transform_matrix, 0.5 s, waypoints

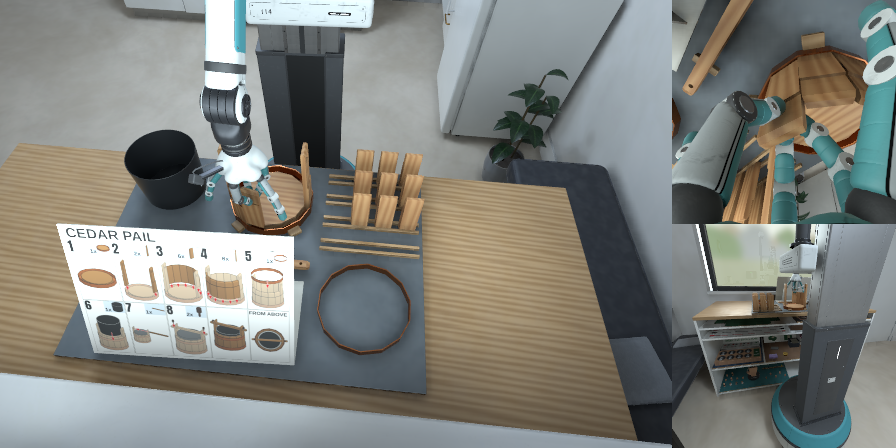R 610 -51 980, 4 2 -100, -96 27 -4, 8, tips 0 -12 147, 89 -29 145, 7 10 145, -6 10 146, -89 -29 145. Base. Camera 1164 150 1704, -56 -1 -83, -3 100 2
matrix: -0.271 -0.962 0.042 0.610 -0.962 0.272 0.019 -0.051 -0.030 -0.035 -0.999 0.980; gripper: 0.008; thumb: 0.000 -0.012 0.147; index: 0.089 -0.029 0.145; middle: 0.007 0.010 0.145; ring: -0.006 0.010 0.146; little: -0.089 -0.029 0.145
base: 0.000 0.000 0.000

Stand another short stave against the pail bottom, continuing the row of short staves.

matrix: -0.270 -0.962 0.041 0.610 -0.962 0.271 0.020 -0.053 -0.030 -0.034 -0.999 0.956; gripper: 0.000; thumb: -0.001 0.001 0.139; index: 0.090 -0.029 0.145; middle: 0.003 0.002 0.140; ring: -0.001 -0.002 0.139
